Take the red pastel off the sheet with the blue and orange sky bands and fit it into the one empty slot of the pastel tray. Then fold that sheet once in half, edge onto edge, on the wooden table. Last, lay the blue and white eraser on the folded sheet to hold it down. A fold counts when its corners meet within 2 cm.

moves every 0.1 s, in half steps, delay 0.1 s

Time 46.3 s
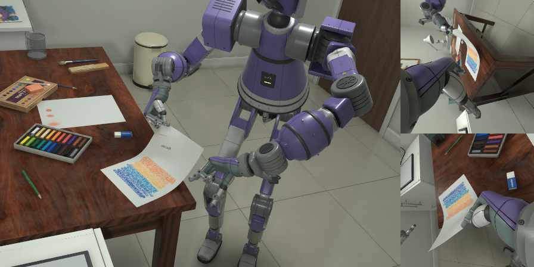C532 R497708579557540428429568482000t506557618i520532617m506546562r490543556e510696685 L527708502439571464551500414072t515512623i516394624m506456574r490460566e621636531

R465490482517500467500
R465494482517498467500
R461496480517500467500
R461496480518500468500
R458498478517500467500
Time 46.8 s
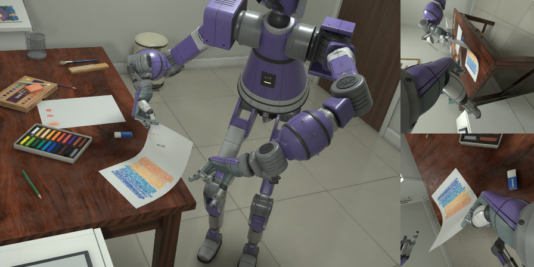C532 R489705574568532435452588494000t506557618i520532617m506546562r490543556e493693673 L527708502439571464551500414072t515512623i516394624m506456574r490460566e621636531

R454500477517500467500
R448506474518500468500
R441510470518500468500
R430516463516500471500
R425522461513500474500
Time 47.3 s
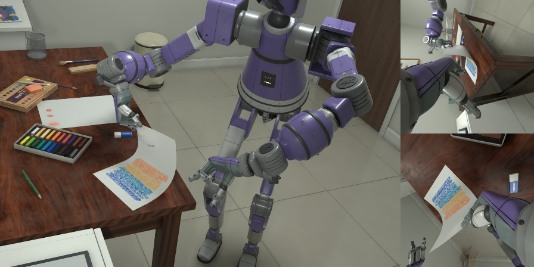C532 R477705569576521439480598509000t506557618i520532617m506546562r490543556e481687658 L527708502439571464551500414072t515512623i516394624m506456574r490460566e621636531

R420528460511502483500
R423530459508502488500
R436526466
R452518475
R474512487501502501500
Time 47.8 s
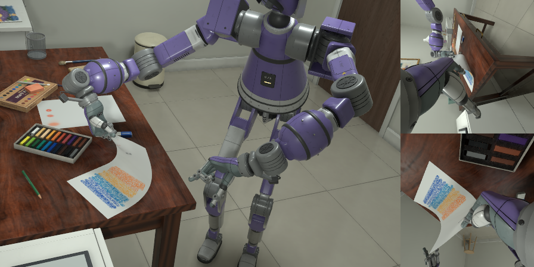C532 R457711558580512441498598517000t506557618i520532617m506546562r490543556e474679635 L527708502439571464551500414072t515512623i516394624m506456574r490460566e621636531

hold
hold
hold
R513500507495500512500
R529498516488500522500
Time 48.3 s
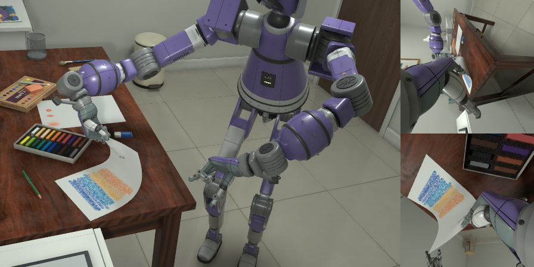C532 R454712556579512440498598518000t506557618i520532617m506546562r490543556e473677630 L527708502439571464551500414072t515512623i516394624m506456574r490460566e621636531

R544498524484500529500
R548496525483500533500
R551496525483500533500i503488491
R549496523483500533500
R548498522482500532500
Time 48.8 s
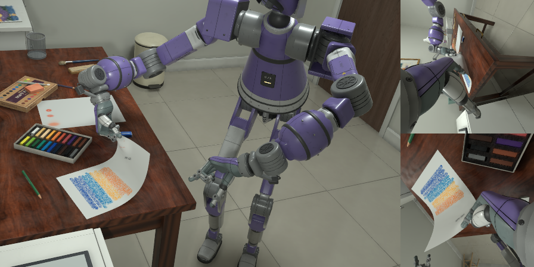C532 R464712561574525438473596506000t506558617i520531616m506547562r490543556e478685652 L527708502439571464550500414072t515512623i516394624m506456574r490460566e621636531

R548502522480498533500
R545502522482498532500
R545504522482500535500
R542504519482500535500
R542506519483500533500t512518491i502490493
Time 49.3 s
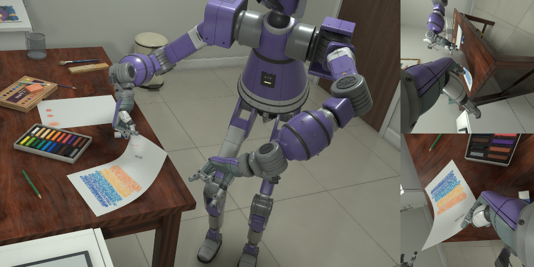C532 R475713567565535433446584491000t506559617i521529615m506547562r490543556e488689669 L527708502439571464550500414072t515512623i516394624m506456574r490460566e621636531

R542508519482500532500
R542510519482498532500
R539510520483498533500
R539510520483500533500
R539510520482500532500
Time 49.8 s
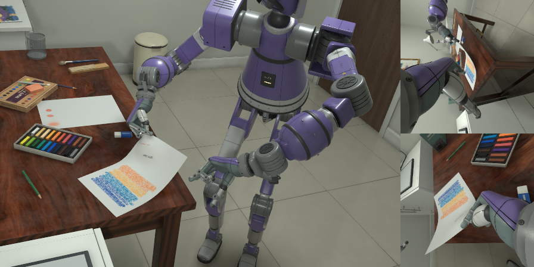C532 R485715572554543427424561479000t506559617i521529616m506547562r490543556e503694682 L527708502439571464550500414072t515512623i516394624m506456574r490460566e621636531

R538512518482498532500
R538514518483498533500
R538514518483500533500
R538514518480500533500
R536514517480498533500
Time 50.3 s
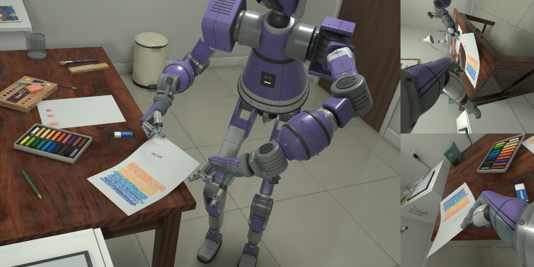C532 R493718576543545422411536472000t506559617i521528615m506547562r490543556e523695692 L527708502439571464550500414072t515512623i516394624m506456574r490460566e621636531

R535516518482498535500
R533518517483498533500
R535520518482498532500
R533522517480498533500
R533524517480498533500
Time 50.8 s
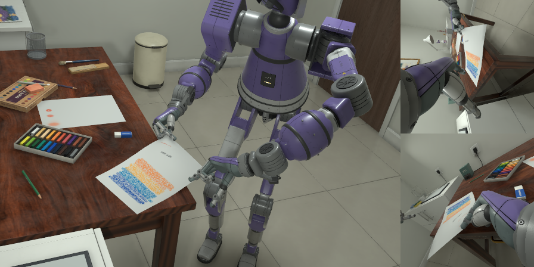C532 R502722580530542414406500467000t506560617i521528615m506547562r490543556e540692698 L527708502439571464550500414072t515512623i516394624m506456574r490460566e621636531

R532528513482498532500
R530534514482500532500
R530538514482500532500t511516492
R527538512484498526500
R522536509485498522500
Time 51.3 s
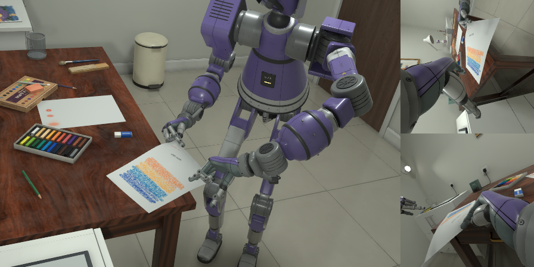C532 R510730584519535408411468469000t508561617i521527614m506547562r490543556e548692697 L527708502439571464550500414072t515512623i516394624m506456574r490460566e621636531

R512522505
R504508501497500506500i501494495
R500500500
hold
hold
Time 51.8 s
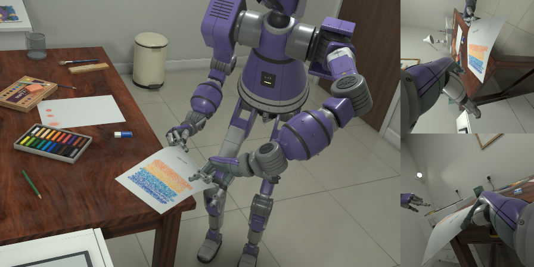C532 R513734585516531406415456471000t508560617i522526613m506548563r490543556e549694694 L527708502439571464550500414072t515512623i516394624m506456574r490460566e621636531

hold
hold
hold
hold
Ri501496497
Re478498507
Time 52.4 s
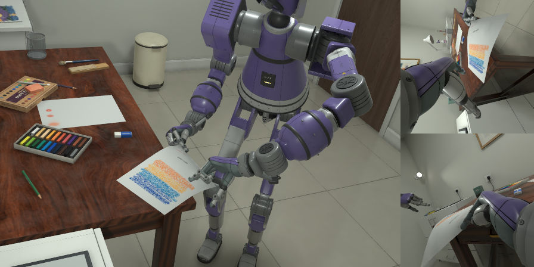C532 R513734585516531406415456471000t509560617i522525612m506548563r490543556e549694694 L527708502439571464550500414072t515512623i516394624m506456574r490460566e621636531

Re457494512
R500500500e444494514
Re441494511
Re437494510
Rt509516491e435492506
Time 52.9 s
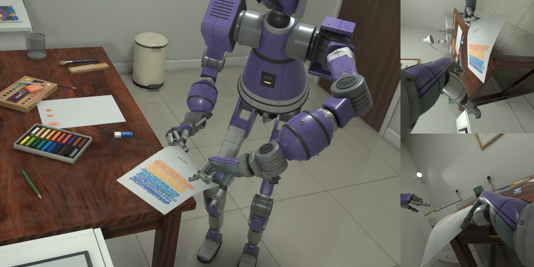C532 R513734585516531406415456471000t509560617i522526613m506548563r490543556e539692697 L527708502439571464550500414072t515512623i516394624m506456574r490460566e621636531

Re432492500
Re425490496
Re422490491
Re424490485
R500498500500506494500e458496489
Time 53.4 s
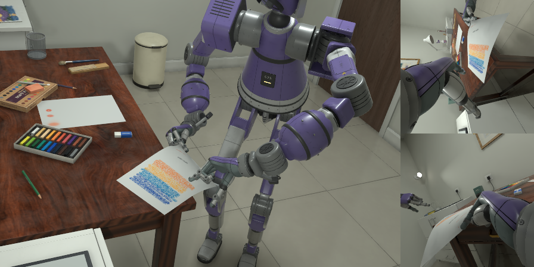C532 R513734585516531406415456471000t509561617i522526613m506548563r490543556e521690697 L527708502439571464551500414072t515512623i516394624m506456574r490460566e621636531

R499496499499514486500
R501496499499518480500
R501494499499518480500
R499496499498518482500i501495496
R497498497499520480500
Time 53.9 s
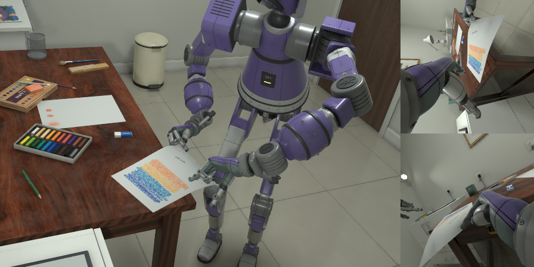C532 R513733585508529405407468482000t509560617i522526613m506548563r490543556e521691696 L527708502439571464550500414072t515512623i516394624m506456574r490460566e621636531

R500500497499520480500
R501502499499520480500
R500504497498520482500
R498506496499520480500
R498506496501520482500
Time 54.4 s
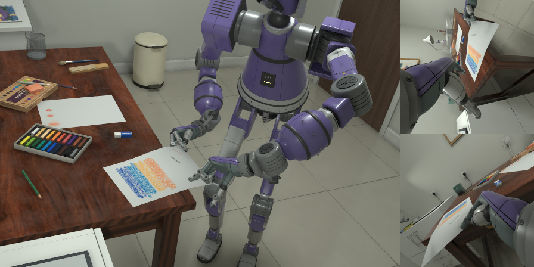C532 R512734584496527404401484499000t509560617i522526613m506548563r490543556e533693696 L527708502439571464550500414072t515512623i516394624m506456574r490460566e621636531

R500506497501518482500
R500504497498512487500
hold
hold
hold
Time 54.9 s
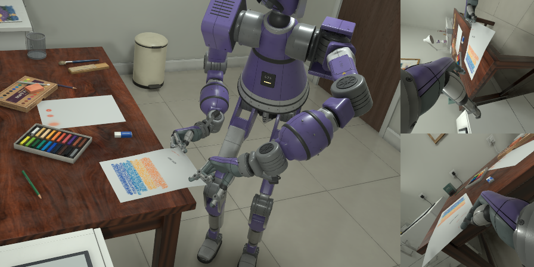C532 R511735583489527404401495510000t508560617i521526613m506548563r490543556e541695694 L527708502439571464550500414072t515512623i516394624m506456574r490460566e621636531

R501500501499494510500t509514493i501497498
R501502501497488521500t508512494i500499500m501498500
R500504503495486526500t506503499i498509506m501497502r500499502
R499504501496484529500t503482505i495529511m501496506r500499505
R499502501496484529500t502468506i494539511m500496510r500498509
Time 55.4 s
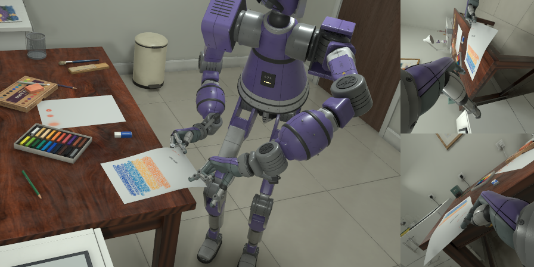C532 R512735584493524403402481503000t508560617i521528615m506547563r490543556e536695694 L527708502439571464550500414072t515512623i516394624m506456574r490460566e621636531

R501502501496484529500t506468506i494546511m500497511r500498508
R501502501494486527500t510467504i496539505m500499508r500499505
R499504501494486527500t508481501i498518500r500499502
R499504501495484526500t503493501i500502500m500500501r500500501
R499502501497484527500t500502500i500495500m500500499
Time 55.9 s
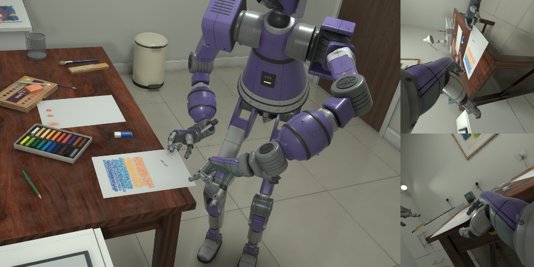C532 R512736584500519402410457491027t516518624i515578625m506543575r490540565e526696691 L527708502439571464550500414072t515512623i516394624m506456574r490460566e621636531

R501502501496484529500
R500502500496484529500t499503500i500497500
R499502501496484529500i500498500
R499502501496484529500
R500502503495486526500
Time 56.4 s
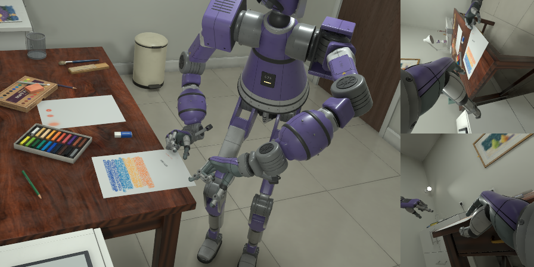C532 R512736585509517402424438482021t515522624i515572625m506543574r490540566e517696688 L527708502439571464550500414072t515512623i516394624m506456574r490460566e621636531

R499502501495486526500
R500502500495486526500
R500502500495486526500
R501502501496490516500
R500500500
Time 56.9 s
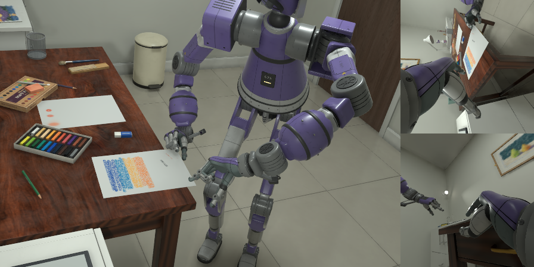C532 R513737585518516403444420477020t515522624i515571625m506543574r490540566e511696684 L527708502439571464550500414072t515512623i516394624m506456574r490460566e621636531

hold
hold
hold
R497494497501512501500
R493488493503522503500
R490486491504524501500e525502512
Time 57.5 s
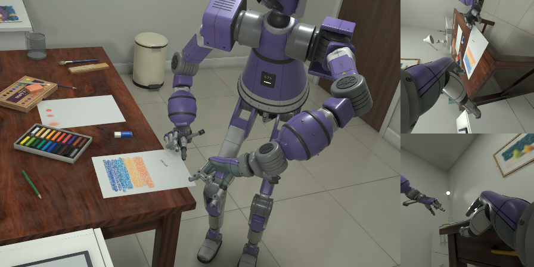C532 R512736585517516403445420477020t515522624i515571625m506543574r490540566e511696684 L527708502439571464550500414072t515512623i516394624m506456574r490460566e621636531

R487490491504520501500
R483494492
R483498492
R486498495
hold
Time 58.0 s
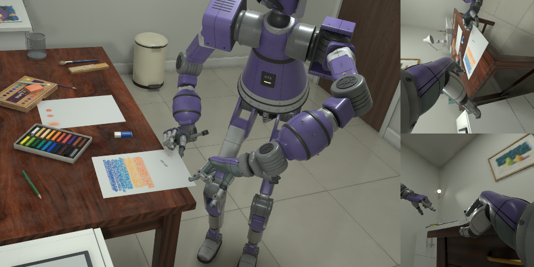C532 R508734583503519402443420483020t515522624i515571625m506543574r490540566e514696686 L527708502439571464550500414072t515512623i516394624m506456574r490460566e621636531

R500500500
Rt500502500i500497500
Rt500504500i500495500
Rt500504500i500495500
Rt500504500i500495500
